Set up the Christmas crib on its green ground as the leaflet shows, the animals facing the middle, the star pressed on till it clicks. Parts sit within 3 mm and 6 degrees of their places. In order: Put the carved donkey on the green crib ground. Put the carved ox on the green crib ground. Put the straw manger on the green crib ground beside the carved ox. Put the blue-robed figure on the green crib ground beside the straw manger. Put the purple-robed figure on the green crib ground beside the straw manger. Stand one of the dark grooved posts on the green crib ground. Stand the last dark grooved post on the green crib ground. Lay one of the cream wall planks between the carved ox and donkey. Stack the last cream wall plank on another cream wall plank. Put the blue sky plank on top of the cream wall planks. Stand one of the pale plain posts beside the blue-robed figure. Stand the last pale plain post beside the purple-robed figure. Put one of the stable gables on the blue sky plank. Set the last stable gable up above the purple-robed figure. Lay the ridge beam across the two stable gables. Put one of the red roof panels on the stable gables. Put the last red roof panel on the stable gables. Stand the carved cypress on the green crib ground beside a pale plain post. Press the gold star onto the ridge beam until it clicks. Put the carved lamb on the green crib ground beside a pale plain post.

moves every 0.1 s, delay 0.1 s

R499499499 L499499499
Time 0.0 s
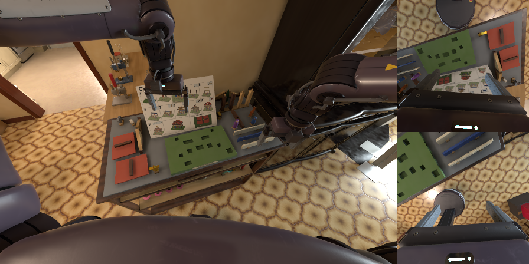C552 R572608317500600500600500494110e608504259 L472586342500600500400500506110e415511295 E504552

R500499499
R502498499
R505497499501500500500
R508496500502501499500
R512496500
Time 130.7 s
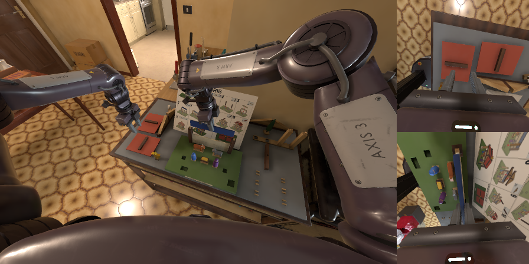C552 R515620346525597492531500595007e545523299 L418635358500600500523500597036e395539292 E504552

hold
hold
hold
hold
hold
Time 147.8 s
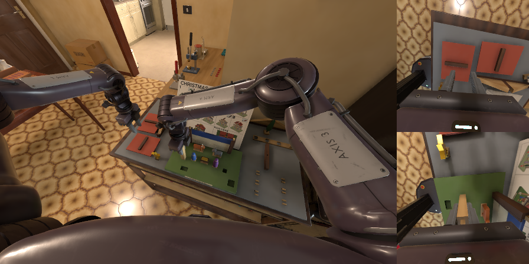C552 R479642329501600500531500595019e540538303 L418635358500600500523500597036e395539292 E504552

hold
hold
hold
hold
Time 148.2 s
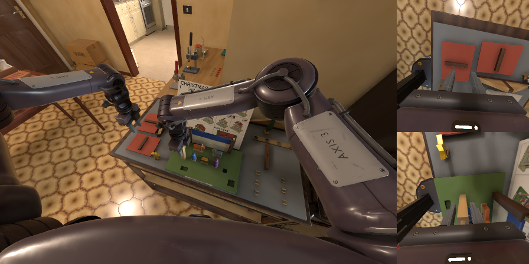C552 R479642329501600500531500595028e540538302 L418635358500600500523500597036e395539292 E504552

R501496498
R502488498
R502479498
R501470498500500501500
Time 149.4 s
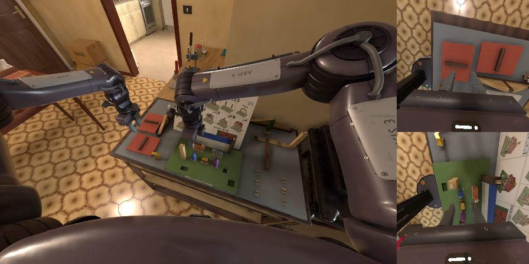C552 R500624331500600500531500595038e563525301 L419635358501600500523500597036e395539292 E504552

R559499506
R558498506
R559498506
R559499506e535497485
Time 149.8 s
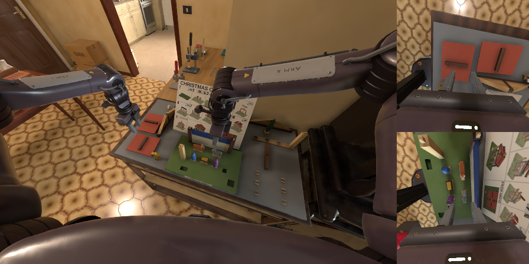C552 R522624334500600500531500595038e577523297 L418635358500600500523500597036e394539292 E504552

R559499506e531495483
R559498507500501500500e531502483
R559498506e532511484
R559498506
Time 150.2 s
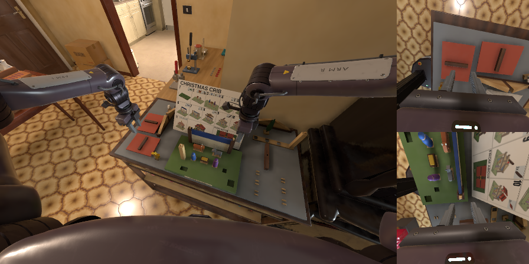C552 R551623338500600500532500595038e598523287 L418635358501600500523500597036e394539292 E504552

R559499506
R559498507e522511485
R558498507
R558499506
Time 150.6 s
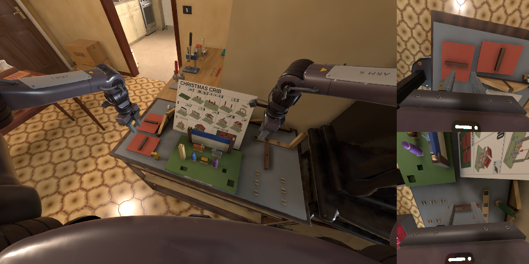C552 R577623342500600500532500595038e609527279 L418635358500600500523500597036e394539292 E504552

R559498506
R558498506500501499500
R557498506
R557498506
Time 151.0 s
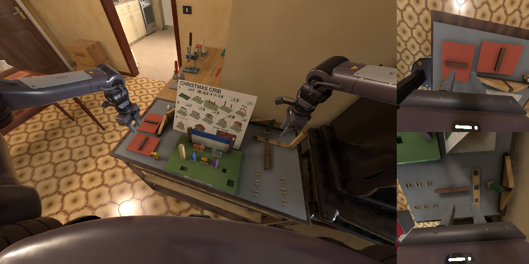C552 R603622346500600500532500595038e613529275 L418635358500600500523500597036e394539292 E504552

R554498506
R548499505
R541500504
R532501503e494513512
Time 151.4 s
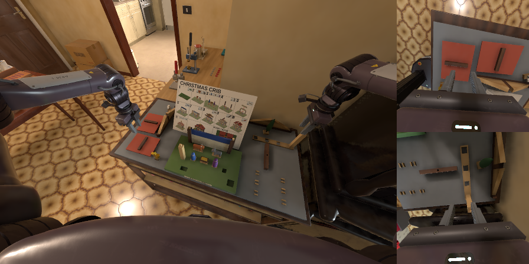C552 R625622349500600500532500595038e612532277 L418635358500600500523500597036e393539292 E504552

R522504501e495515511
R511508500
R504507499
R500503499
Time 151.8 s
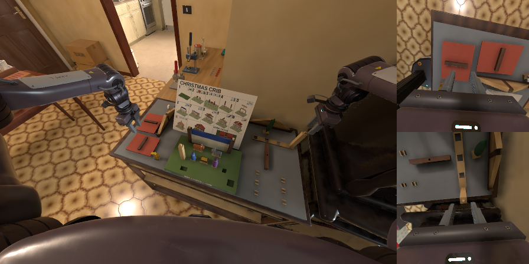C552 R632625349500600500532500595038e611536279 L418635358500600500523500597036e393539292 E504552

hold
hold
R499499498
hold
hold
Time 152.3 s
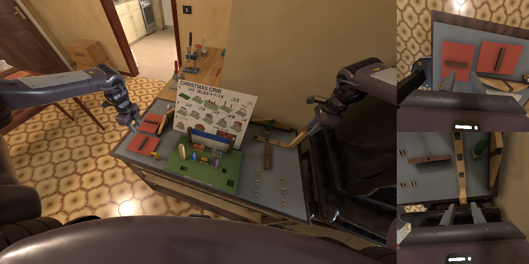C552 R632625350500600500532500595038e612536279 L418635358500600500523500597036e393539292 E504552

hold
hold
R498499498
R497499498
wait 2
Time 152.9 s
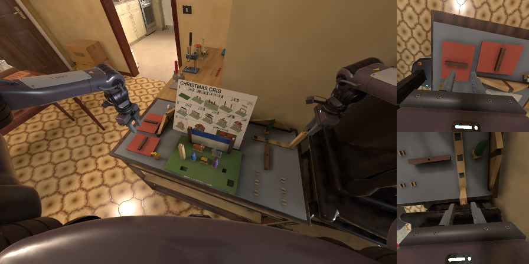C552 R631625350500600500532500595038e612536279 L418635358500600500523500597036e393539292 E504552

R499508498
R498517499
R498525499500499501500
R498530500e497523509
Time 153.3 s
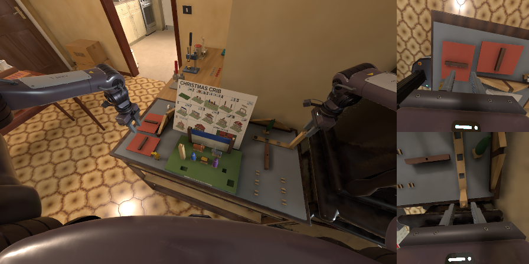C552 R631632350500600500532500595038e611539280 L418635358500600500523500597036e394539292 E504552

R499529499e496523509
R500524498e496519508
R499516498e496516506
R499510497e496510505
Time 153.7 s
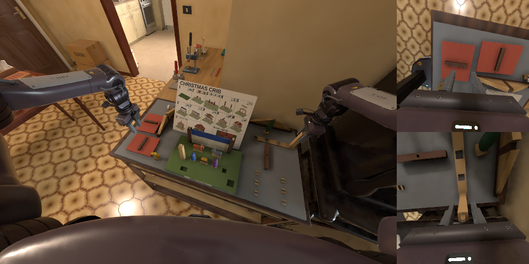C552 R631644350499600500531501595038e611548282 L418635358500600500523500597036e393539292 E504552

R499504498
hold
hold
R499499498500500500462
hold
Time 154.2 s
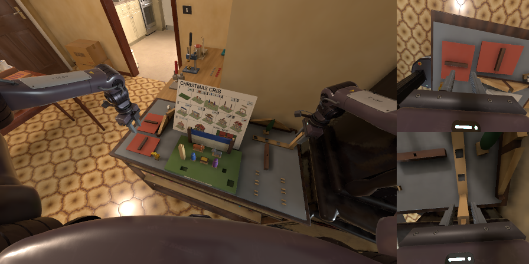C552 R631645350499600500532501595038e611549282 L418635358500600500523500597036e393539292 E504552

hold
hold
hold
hold
hold
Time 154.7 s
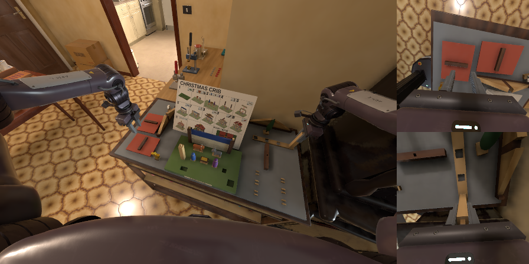C552 R631645350500600500531500595019e611549282 L418635358500600500523500597036e393539292 E504552

hold
hold
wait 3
R499491498
R498483497
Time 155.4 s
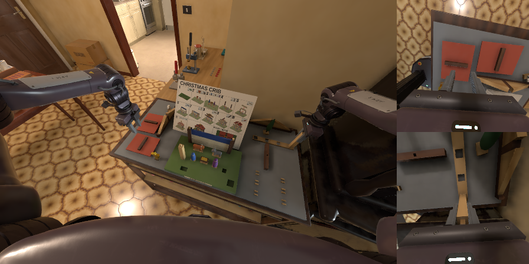C552 R631644350500600500532500595019e611548282 L418635358500600500523500597036e393539292 E504552

R491482494
R481485491
R468490486
R457493483
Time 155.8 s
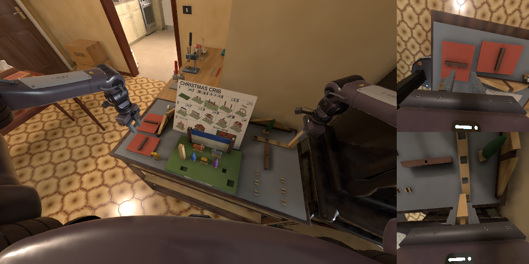C552 R625638347500600500532500595019e614545278 L418635358500600500523500597036e393539292 E504552

R450495480500500500500
R447496479e505497492
R446495478e502496496
R446495478e499498501
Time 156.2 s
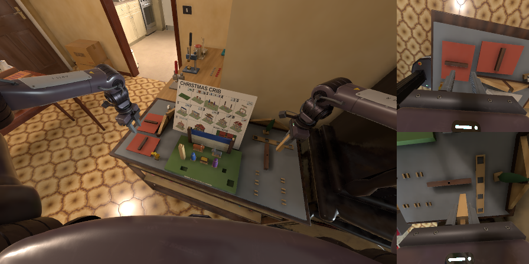C552 R600636338500600500532500595019e620542270 L418635358500600500523500597036e394539292 E504552

R446496479e496499506
R446496479e494498509
R446496478
R446496479
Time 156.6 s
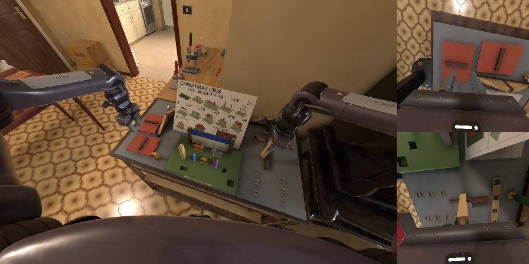C552 R576634328500600500532500595019e618542272 L418635358500600500523500597036e394539292 E504552

R446496479e483490521
R447497479e480487523
R448497479e477494525
R449497480e475498526
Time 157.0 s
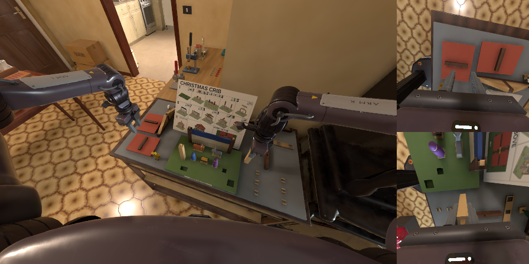C552 R555633320500600500532500595019e613538279 L418635358500600500523500597036e394539292 E504552

R454498483e471491525
R461500485e473490521
R470503488e477497517
R478506491
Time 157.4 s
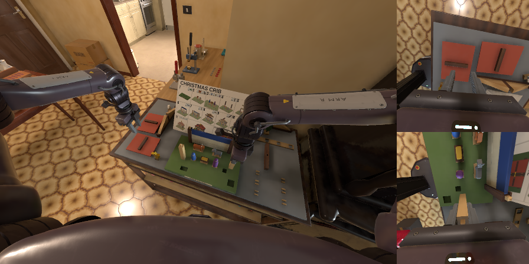C552 R535633313500600500532500595019e599535291 L418635358500600500523500597036e394539292 E504552

R488508494
R497508497
R501505499
hold
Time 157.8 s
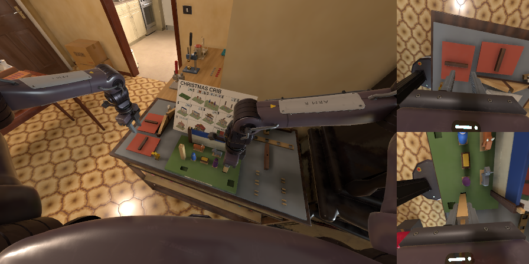C552 R531637311500600500532500595019e596537293 L418635358500600500523500597036e394539292 E504552

hold
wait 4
R502500499
hold
R502500499
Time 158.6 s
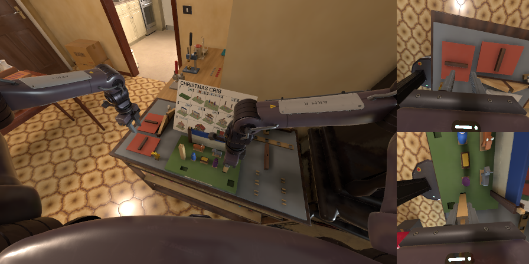C552 R532637311500600500532500595019e596537293 L418635358500600500523500597036e394539292 E504552

hold
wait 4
R500500499
R499502499
R499504499501499500500
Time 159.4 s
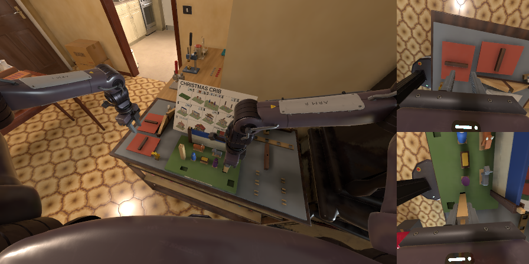C552 R532637312500600500532500595019e596538293 L418635358500600500523500597036e394539292 E504552

R500505499
R501505498500500501500
R501504499
R502504499
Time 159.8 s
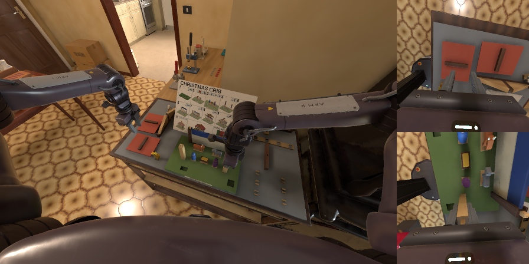C552 R531640312499600500531500595019e596539293 L418635358500600500523500597036e394539292 E504552

R501504499
R501504499
R501504499
R501503499
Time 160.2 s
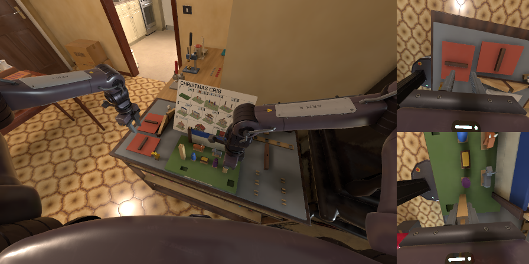C552 R531642312499600500531500595019e596540294 L418635358500600500523500597036e394539292 E504552

hold
hold
R500500499500500500515
R500500499500500500509
hold
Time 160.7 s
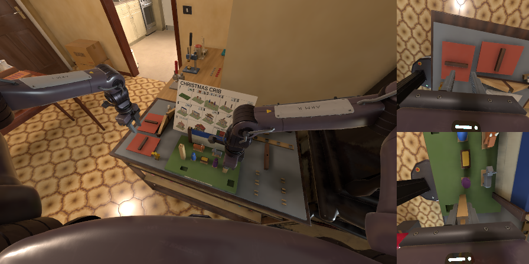C552 R531642312499600500531500595019e596540294 L418635358500600500523500597036e394539292 E504552

hold
hold
hold
R501495498
